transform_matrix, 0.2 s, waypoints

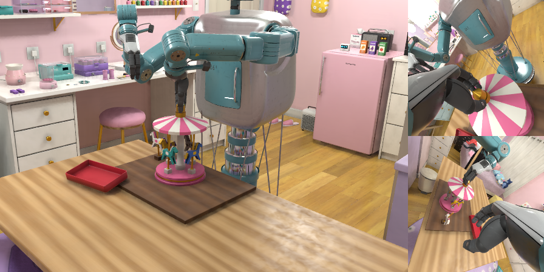R 504 -80 297, 0 0 -100, 55 84 0, 46, tips 15 16 125, 24 77 125, 6 77 125. L 536 204 244, -1 -1 -100, 65 76 -2, 26, tips 15 -27 124, 24 -67 125, 6 -68 125. Base. Camera 1366 1157 587, -66 -68 -33, -72 69 2
right matrix: -0.838 0.546 -0.002 0.504 0.546 0.838 0.001 -0.080 0.003 0.000 -1.000 0.297; gripper: 0.046; thumb: 0.015 0.016 0.125; index: 0.024 0.077 0.125; middle: 0.006 0.077 0.125
left matrix: -0.758 0.652 -0.008 0.536 0.653 0.758 -0.013 0.204 -0.003 -0.015 -1.000 0.244; gripper: 0.026; thumb: 0.015 -0.027 0.124; index: 0.024 -0.067 0.125; middle: 0.006 -0.068 0.125
base: 0.000 0.000 0.000

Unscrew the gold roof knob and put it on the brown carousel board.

right matrix: -0.838 0.545 -0.002 0.503 0.545 0.838 0.002 -0.079 0.003 0.000 -1.000 0.297; thumb: 0.015 0.016 0.124; index: 0.024 0.077 0.126; middle: 0.006 0.078 0.125
left matrix: -0.679 0.734 0.001 0.536 0.734 0.679 -0.001 0.205 -0.002 -0.001 -1.000 0.244; gripper: 0.025; thumb: 0.015 -0.029 0.124; index: 0.024 -0.068 0.125; middle: 0.006 -0.070 0.125
